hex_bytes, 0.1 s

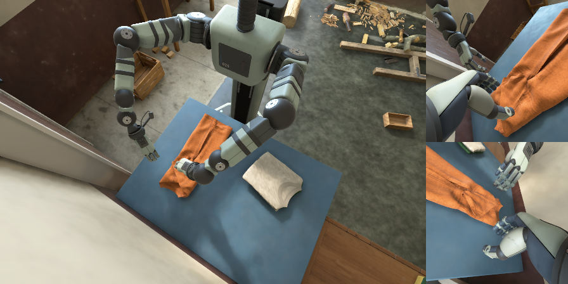R -300 831 293, 0 100 0, 50 0 -87, 36, tips 13 15 104, 18 64 106, 3 64 105, -11 64 102. L -134 811 209, 0 100 1, 85 0 -52, 54, tips 13 -6 105, 17 -72 105, 3 -72 105, -10 -74 102. Base. Camera 1748, -4 93 37, 100 5 0

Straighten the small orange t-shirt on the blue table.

7F284080680D7FC86687F8008008008008008008008008008008008007CE81280D7F27FD734544800800800800800800800800800800800800800800800
